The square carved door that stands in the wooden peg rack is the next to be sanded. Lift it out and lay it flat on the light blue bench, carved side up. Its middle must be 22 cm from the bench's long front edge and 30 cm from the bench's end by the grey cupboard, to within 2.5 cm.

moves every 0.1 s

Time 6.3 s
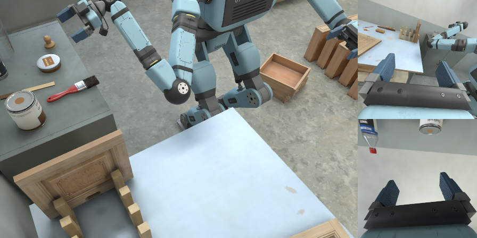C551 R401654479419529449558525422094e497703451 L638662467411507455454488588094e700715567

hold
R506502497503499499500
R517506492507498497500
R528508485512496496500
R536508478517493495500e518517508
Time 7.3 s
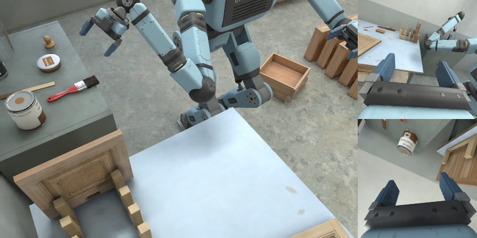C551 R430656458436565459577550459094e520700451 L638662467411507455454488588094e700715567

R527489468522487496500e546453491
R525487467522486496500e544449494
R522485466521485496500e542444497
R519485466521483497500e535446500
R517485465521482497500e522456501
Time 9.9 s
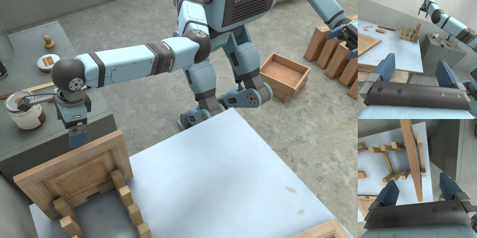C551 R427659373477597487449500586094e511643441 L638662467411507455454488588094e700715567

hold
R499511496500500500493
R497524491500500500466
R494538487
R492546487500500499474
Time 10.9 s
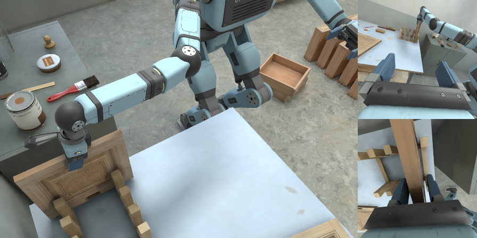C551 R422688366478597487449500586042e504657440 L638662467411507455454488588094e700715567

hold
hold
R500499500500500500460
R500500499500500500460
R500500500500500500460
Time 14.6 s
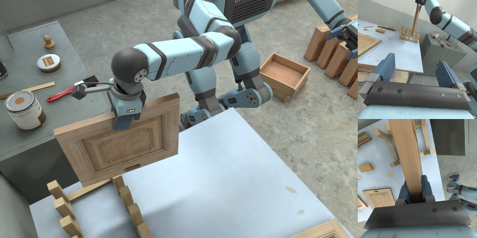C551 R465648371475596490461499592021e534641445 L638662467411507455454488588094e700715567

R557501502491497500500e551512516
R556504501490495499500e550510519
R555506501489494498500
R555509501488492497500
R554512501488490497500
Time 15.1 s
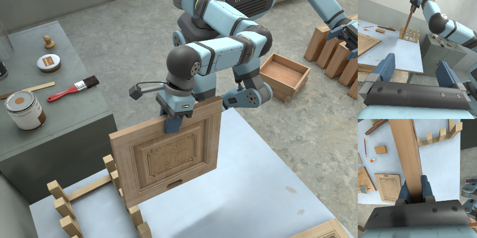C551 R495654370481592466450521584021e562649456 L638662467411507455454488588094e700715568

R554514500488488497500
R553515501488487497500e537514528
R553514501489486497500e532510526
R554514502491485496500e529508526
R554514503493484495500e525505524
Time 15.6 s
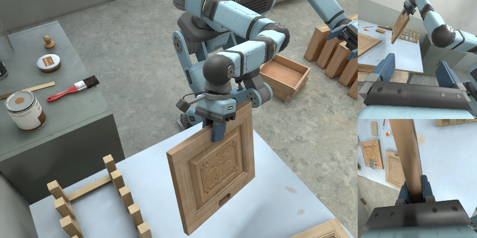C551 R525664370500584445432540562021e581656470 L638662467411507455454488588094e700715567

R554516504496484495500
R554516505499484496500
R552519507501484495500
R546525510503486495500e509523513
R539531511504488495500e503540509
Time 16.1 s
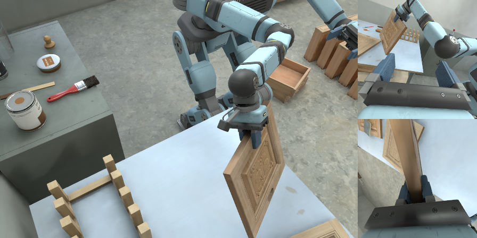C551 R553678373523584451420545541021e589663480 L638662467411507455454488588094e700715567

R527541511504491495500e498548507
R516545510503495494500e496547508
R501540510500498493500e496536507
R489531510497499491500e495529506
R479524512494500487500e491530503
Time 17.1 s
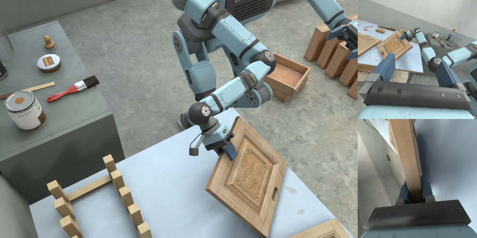C551 R542715385560557444446580525021e582696484 L638662467411507455454488588094e700715567

R480527510492500483500
R483524508493501484500
R488519506494501487500
R492513504496500491500
R496506503
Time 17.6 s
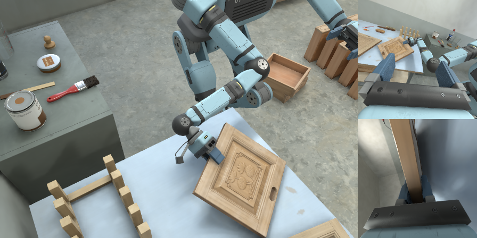C551 R534727388570537439465592516021e577703482 L638662467411507455454488588094e700715567

R499500502499500497500
Re501496498
hold
hold
hold
hold
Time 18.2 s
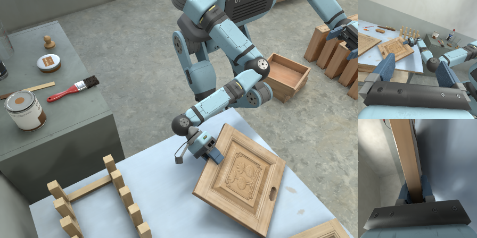C551 R534727388570537439465592516021e577702482 L638662467411507455454488588094e700716567

R500498500499500497500
hold
hold
hold
R500500501500500499540
R499503501500500499540
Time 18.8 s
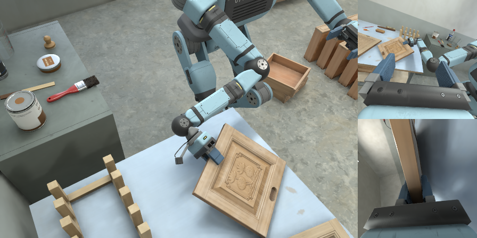C551 R534728388570537439466593516021e577702482 L638662467411507455454488588094e700715567

R498508501499500499540
R497512502500500500540
R497515502501500501540
R496516502501500502532
R494516503501500504500
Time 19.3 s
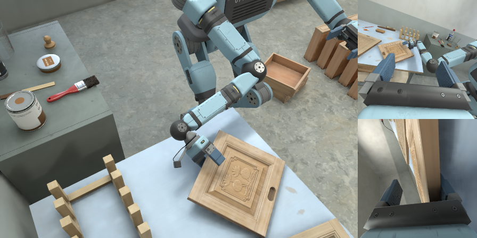C551 R533736389570537440465592516088e575706482 L638662467411507455454488588094e700716567

R492513504502500505500e496505501
R490507505503500506500
R489504505503500506500
R489502506503500507500
R490501505503500507500
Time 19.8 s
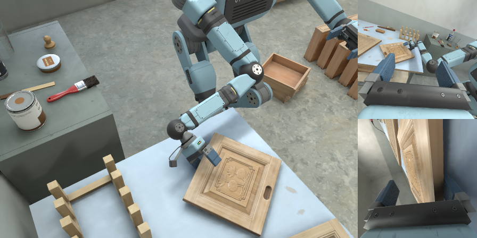C551 R528740391566547442456587520094e573709483 L638662467411507455454488588094e700715568

R490501505504500509500
R490502505505500511500
R491502505505500513500
R491501504506500515500
R491493504507500516500
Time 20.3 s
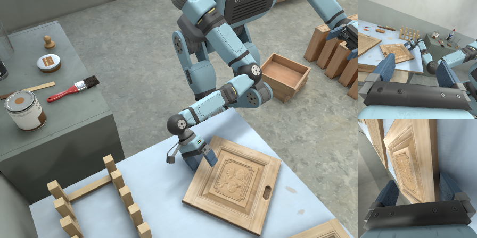C551 R523740393553566447437573528094e572712485 L638662467411507455454488588094e700715567

R495483503507500515500
R498473502507500514500e506492498
R500464500506500514500
R502460499506500513500
R503462499505500511500
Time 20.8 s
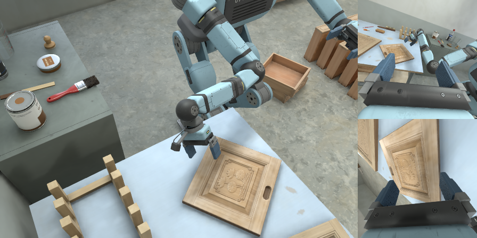C551 R522723394533584456421550536094e574709484 L638662467411507455454488588094e700715567

R503473498504500507500
R503484498502500505500
R502493499
R501498500
hold
hold
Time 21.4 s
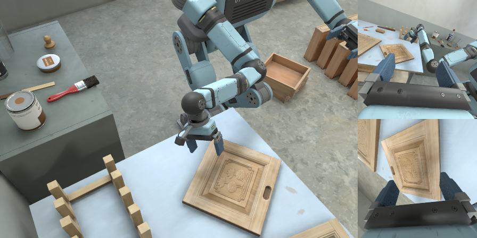C551 R523716393528587458418544537094e575707483 L638662467411507455454488588094e700715567

hold
hold
R499501499
hold
hold
hold
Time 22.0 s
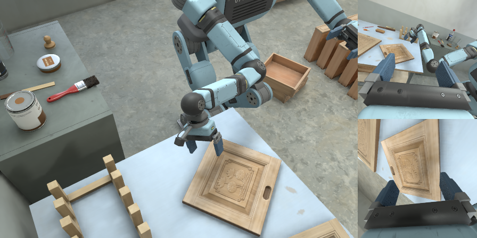C551 R523717393528587458418544537094e575707482 L638662467411507455454488588094e700715567

hold
hold
hold
hold
hold
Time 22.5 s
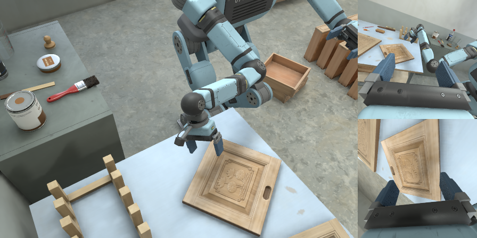C551 R523717393528587458418544537094e575707482 L638662467411507455454488588094e700715567

done
